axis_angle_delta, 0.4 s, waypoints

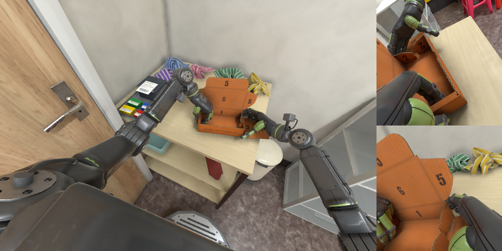R 552 -51 844, -11 86 -50, 99 13 1, 96, tips 13 -27 114, 21 121 115, 4 122 116, -13 121 112, -28 117 92. L 521 121 821, -12 6 -99, -15 99 8, 6, tips 16 -33 124, 23 -54 124, 6 -54 124, -10 -42 52, -22 -42 51. Base. Camera 89 25 1335, 59 22 -78, 35 -94 0

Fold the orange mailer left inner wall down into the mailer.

right position: 0.3 0.1 -0.2; rotation: -0.29 0.68 -0.67 0.5; thumb: 0.2 0.0 -0.1; index: -0.1 -0.2 0.0; middle: 0.0 0.0 0.0; ring: 0.0 0.0 0.0; little: 0.0 0.1 -0.1
left position: 0.0 -0.1 -0.2; rotation: -0.27 0.93 0.24 2.3; gripper: 0.8; thumb: 0.0 0.2 0.0; index: 0.0 -0.2 0.0; middle: 0.0 -0.2 0.0; ring: 0.0 0.0 0.1; little: 0.1 0.1 0.1
base: 0.0 0.0 0.0
